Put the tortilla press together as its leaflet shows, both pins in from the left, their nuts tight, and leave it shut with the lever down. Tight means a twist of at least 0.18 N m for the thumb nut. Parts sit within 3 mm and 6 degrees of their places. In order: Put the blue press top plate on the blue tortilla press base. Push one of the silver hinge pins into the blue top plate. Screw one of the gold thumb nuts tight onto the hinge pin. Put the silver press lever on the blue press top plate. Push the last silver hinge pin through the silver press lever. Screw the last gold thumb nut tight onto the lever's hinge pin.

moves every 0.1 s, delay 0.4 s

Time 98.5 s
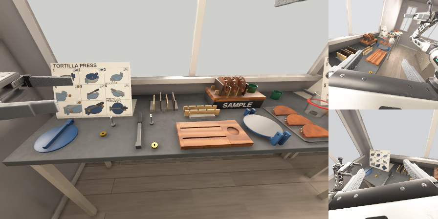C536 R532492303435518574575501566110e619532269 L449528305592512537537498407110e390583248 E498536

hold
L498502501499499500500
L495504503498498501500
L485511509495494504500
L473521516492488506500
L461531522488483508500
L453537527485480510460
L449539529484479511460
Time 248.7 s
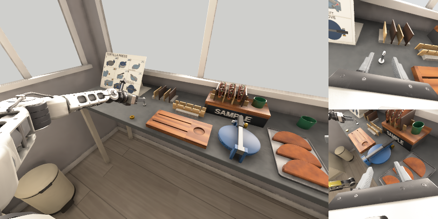C534 R615562309456561566583500556060e624542204 L463594418552547572581500441051e410550314 E524534

L505514506
L504511505
L503507504
L501504502
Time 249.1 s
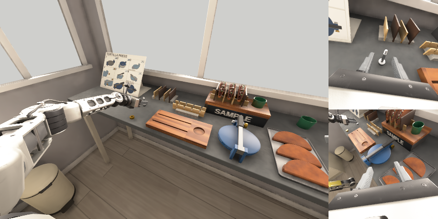C534 R615562309456561566583500556060e624542204 L466601421552547572581500441051e416555316 E524534

hold
hold
L500499500500500500460
L500499500500500500460
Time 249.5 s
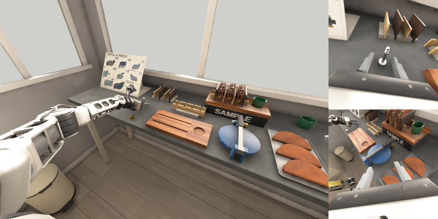C534 R615562309456561566583500556060e624542204 L468606424552547572581500441051e422560317 E524534

L500500500500500500460
L500500500500500500479
hold
hold
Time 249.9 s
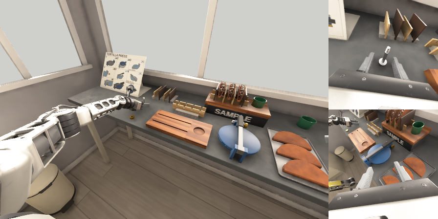C534 R615562309456561566583500556060e624542204 L468606424552547572581500441021e422560317 E524534

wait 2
L500494500
L500486500
L500477500
L500473500
L500471500
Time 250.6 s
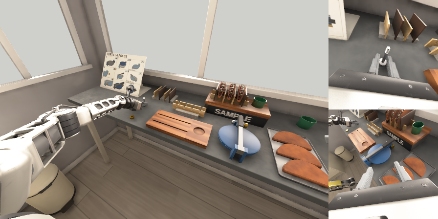C534 R615562309456561566583500556060e624542204 L468606424552547572581500441020e422559317 E524534

L500470500
L500464500
L501459499
L506459495501500499500
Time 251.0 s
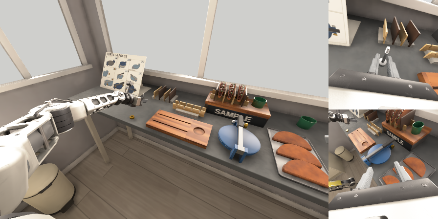C534 R615562309456561566583500556060e624542204 L468596424552547572581500441020e417552318 E524534

L511465490
L516477486502500500500
Re500500499 L519487483503500500500e493478497
L520493482504500500500
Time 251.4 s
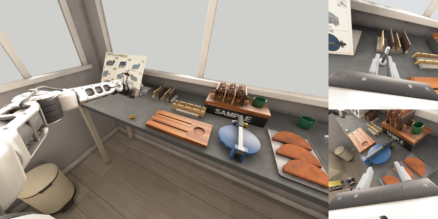C534 R615562309456561566583500556060e624542204 L468582424552547572581500441020e414544318 E524534

L520494481503501499500
L520495482503501499500
L519495483503499499500
Re500499500 L519495483503499499500e494520496
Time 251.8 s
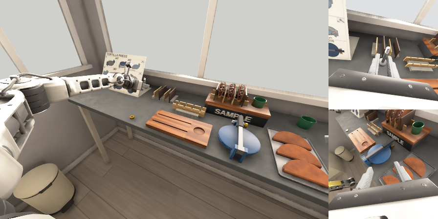C534 R615562309456561566583500556060e624542204 L474572418552544574581502442020e410534316 E524534

Re500499500 L518494484504499499500e496519497
L524495478505499500500e500518499
L534495468506499502500
L541497462505501507500
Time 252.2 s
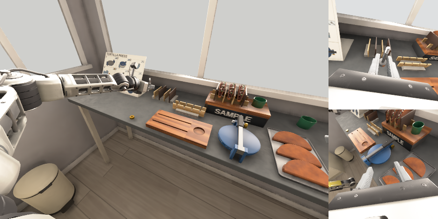C534 R615562309456561566583500556060e624541204 L484569409552539576581504442020e408536314 E524534

L542502459503503513500
L542508458501505519500e525494515
L542512457500506522500e530490517
L541514456499506524500e537488518
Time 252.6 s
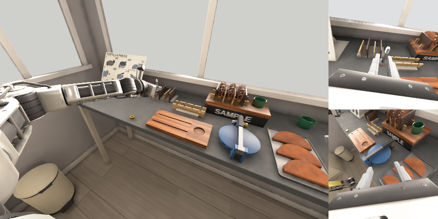C534 R615562309456561566583500556060e624541204 L496567398551535579582510443020e409542315 E524534

Re500501500 L540516455499507526500e546486518
L539518455498509530500e554484517
Re500502500 L539522455496510534500e563484513
L538525454494512539500
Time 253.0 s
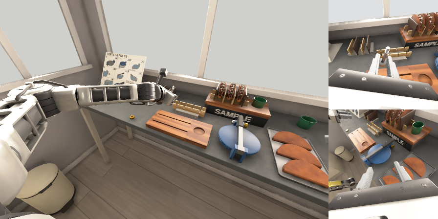C534 R615562309456561566583500556060e624541204 L514571379545547576571533438020e422539322 E524534

L536530452493515544500
L534532453492518546500
L532531454492519546500
L526526461492516540500
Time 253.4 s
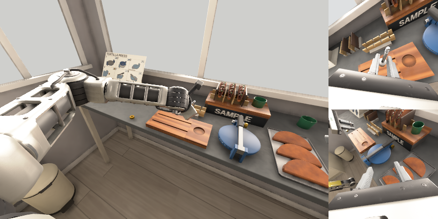C534 R615562309456561566583500556060e624541204 L531579360528567569540557428020e448532327 E524534

L518520471493513531500
L512513483495509520500
L509507491498505510500
L508503495
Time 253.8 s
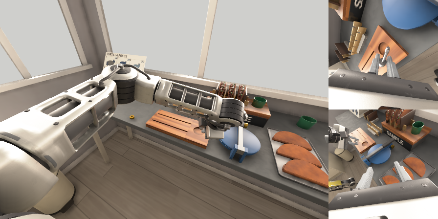C534 R615562309456561566583500556060e624541204 L545592340492581558479555419020e483532319 E524534

L508501496
L508500496500500500500
L507500496
L505500498
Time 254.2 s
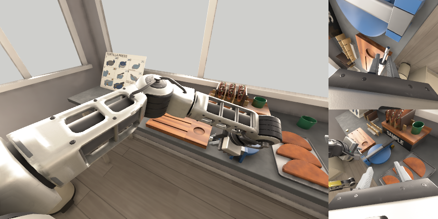C534 R615562309456561566583500556060e624541204 L550597333476580555457542420020e494534312 E524534

hold
hold
L500500500
hold
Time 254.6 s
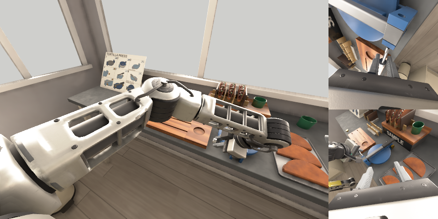C534 R615562309456561566583500556060e624541204 L553597332476580555457542420020e496535310 E524534

L502500499
hold
L502500499
L503500499
L504500498
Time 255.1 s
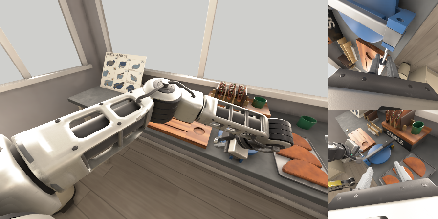C534 R615562309456561566583500556060e624541204 L553597331476580555457542420020e497535310 E524534

L505500497
L505500497
L505500497
L505500497
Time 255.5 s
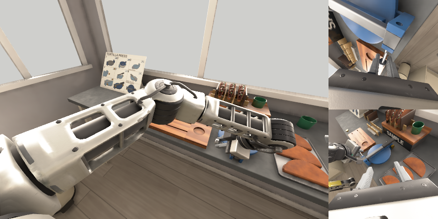C534 R615562309456561566583500556060e624541204 L555597331476580555457542420020e498535309 E524534

L505500497
L505500497
L505500498
L505500498
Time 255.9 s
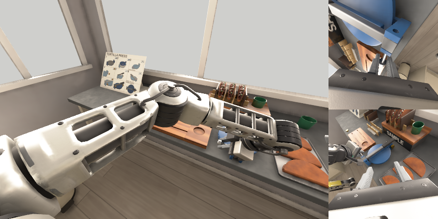C534 R615562309456561566583500556060e624541204 L557597330476580555457542420020e500536307 E524534

L505499497
L505499497
L505500497
L505500498
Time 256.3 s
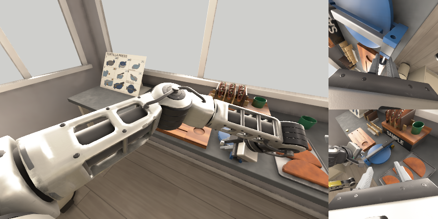C534 R615562309456561566583500556060e624541204 L559597328476580555457542420020e502536305 E524534

L504500498
L503500499
L502500499
hold
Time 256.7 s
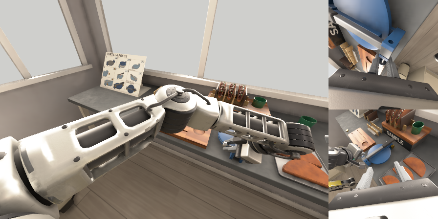C534 R615562309456561566583500556060e624541204 L561597327476580555457542420020e504537303 E524534

hold
L500500500500500500515
L500500500500500500507
hold
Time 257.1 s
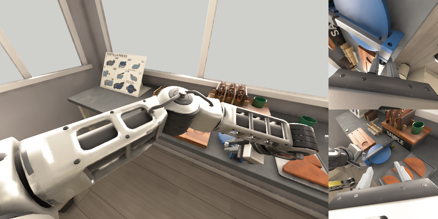C534 R615562309456561566583500556060e624541204 L562597327476580555457542420020e505537302 E524534

hold
hold
R499486500 L499498500
R498465501 L497495501
R489466505499501500500 L493490502
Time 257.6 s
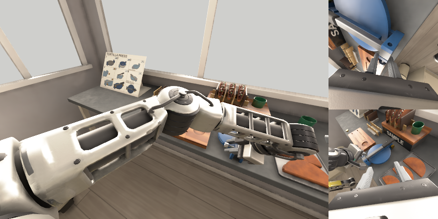C534 R615562309456561566583500556060e624541204 L562597327476580555457543420027e505537302 E524534

R477489510499502499500 L490487504499500498500
R464510516498502499500 L484488510496500493500
R453520521497503499500 L477492516492499485500
R448522523497503498500 L469494523488499478500
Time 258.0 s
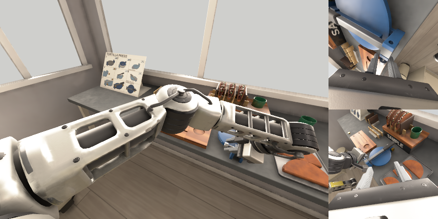C534 R613552310456561566583500555060e625539206 L560595327477580555457543420027e503535304 E524534

R449521522498503498500 L464493527486499473500e416495541
R451520521498503499500 L461492527484498470533
R451521521497503499500 L459491528483498469500
R449522522497503499500 L458490530482498468500
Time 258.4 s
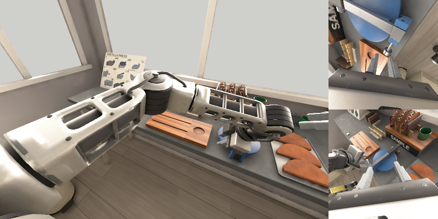C534 R595558318460565565586500552060e624541213 L551591333493589546466541415027e484531318 E524534

R446523523497504499500 L456488531482498466500
R446523523497504499500e481505546 L455486532482498466500
R445523524497504498500e476505548 L455485533483498466500
R446523524497504498500e471508547 L458485532484498468500
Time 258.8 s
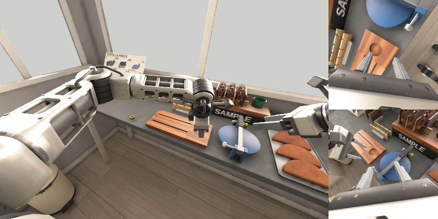C534 R573568328464568564588500548060e621544227 L534587345535591523485530406060e443536327 E524534

R446523523497504499500e466510545 L465488526487498475500
R447523523498504499500e463508542 L476491518491499482500
R448523522498503498500e459508539 L488495509496500490500
R453520520498503498500 L496498503499500496500
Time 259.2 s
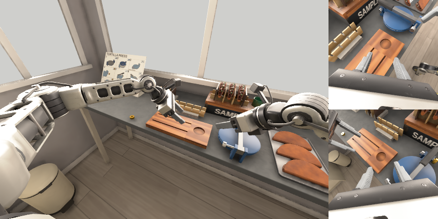C534 R550578338470572563590500543060e611546248 L515581359574567504498508400060e414545317 E524534

R465515515498503499500
R478510510
R490505505
L500500500
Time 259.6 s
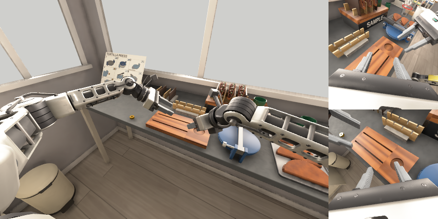C534 R527587348475574562592500539060e594550265 L508578364585553500500501400060e410549314 E524534

hold
hold
hold
hold
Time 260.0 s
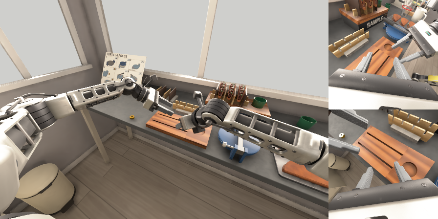C534 R521590351476575561593500537060e588551268 L508578364585553500500500400060e410549314 E524534

hold
B503500505
B509500516
R500500501499500500500 B516500531
R499501502 L499501501 B523501545
R498500501 B529502557
B533502566
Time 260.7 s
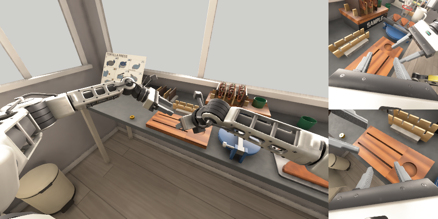C534 R521590351476575561593500537060e588551270 L508578364585553500500501400060e409549314 E524534

R499500501 L499501501499500500500 B536502571
L499500500 B537502573
B536503572
B534503568
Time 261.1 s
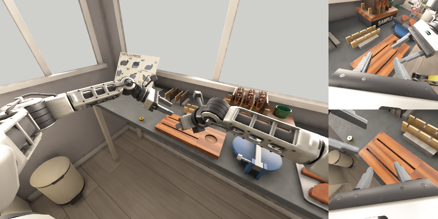C534 R521590351476576561593500537060e587551269 L508578364585553500500501400060e409549314 E524534

B530502560
R500500499 B525501550
L501500499 B519500538
R501500499 B512500524
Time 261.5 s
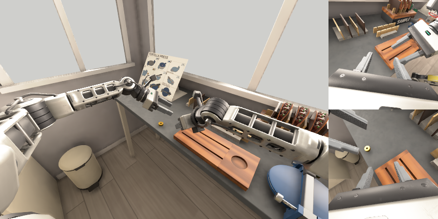C534 R521590351476576561593500537060e587551273 L508578364585553500500500400060e408549313 E524534

L501500499
R502499499 L502499499
R501499499
hold
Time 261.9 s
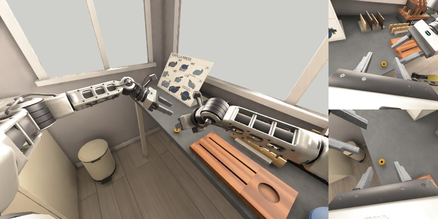C534 R521590351476576561593500537060e587551269 L508578364585553500500500400060e409549314 E524534

hold
hold
hold
R500496497500500500492 L500497500
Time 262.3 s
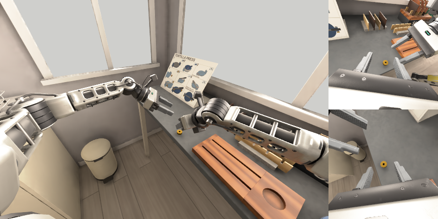C534 R521590351476576561593500537060e588551269 L508578364585553500500500400060e410549314 E524534

R499492495 L500493500
R499495496 L500482500
R499501499500499500500 L500470500
R499506502 L501460500
R499507503 L503453501502499499500
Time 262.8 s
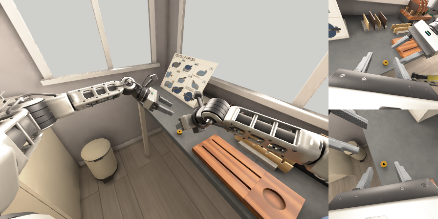C534 R521589350476576561593500537052e588550268 L508578364585553500500500400060e410549314 E524534

R498507503 L511446503505495495500
R499506503 L521442504508491492500
R499504502 L537445504510488492500
L550452503510487492500
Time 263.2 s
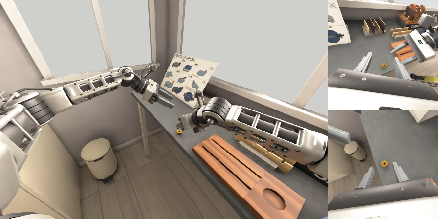C534 R521589350475576561593500538052e588551268 L509566364585553500500500400060e410545315 E524534

Re500500500 L558464500506489494500e534478517
L561477496502491498500
L563488494499493502500
L564498491496495505500
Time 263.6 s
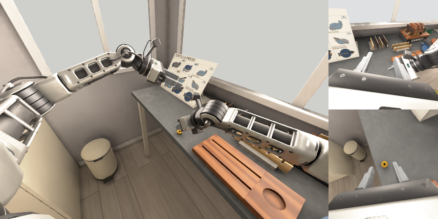C534 R520592351475576561593500538052e587552269 L521540366588543518515512402060e416537319 E524534

L564511488491498510500
L562522486488501513500
L551525487488503514500
L538523489490504512500
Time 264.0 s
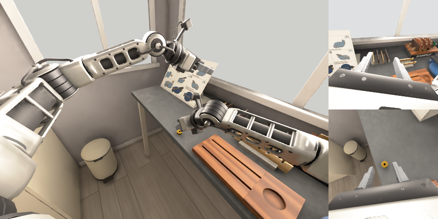C534 R520592351475576561593500538052e587552269 L547531364586541530526513404060e437527326 E524534

L521515493494502507500
L508508497498501503500
hold
L500501500
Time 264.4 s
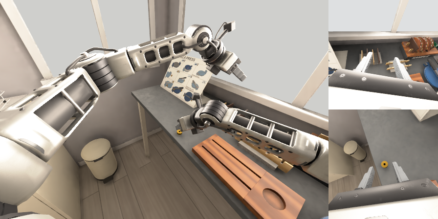C534 R520592351475576561593500538052e587552269 L571539358577560520523503403060e464524325 E524534

hold
hold
R500504501
R499508503
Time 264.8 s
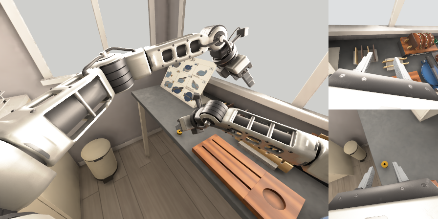C534 R520592351475576561593500538052e587552269 L575542357575564516521500402060e467524324 E524534

R497516507 L500500500
R496521510
R497521509
R497517508
R497515507
